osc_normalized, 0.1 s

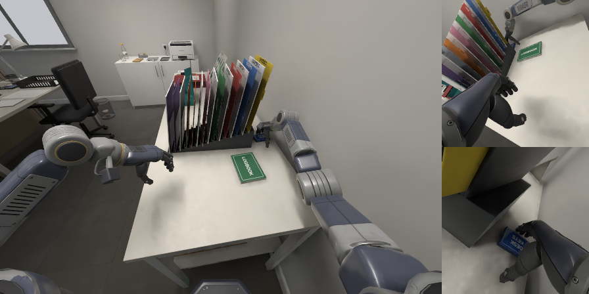R 776 -232 816, 8 -2 -100, 97 25 7, 96, tips 15 -12 123, 21 106 124, 4 106 125, -13 106 122, -28 104 102. L 422 202 941, 6 -6 -100, -70 71 -9, 56, tips 15 -12 124, 21 -82 126, 4 -82 125, -12 -83 122, -27 -84 109. Base. Head 0 41. Camera 118 1 1329, 75 0 -66, 0 -100 0

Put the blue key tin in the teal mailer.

[0.000, 0.000, 0.000, 0.000, 0.000, 0.000, -1.00, 0.000, 0.000, 0.000, 0.000, 0.000, 0.000, 0.000, 0.000, 0.000, 0.000, 0.000, 0.000, 0.000, 0.000, 0.000, 0.000, 0.000, 0.000, 0.000, 0.000, 0.000, -0.16, 0.000, 0.000, 0.000, 0.000, 0.000, 0.000, 0.000, 0.000, 0.000, 0.000, 0.000, 0.000, 0.000, 0.000, 0.000, 0.000, 0.000, 0.000, 0.000, 0.000]
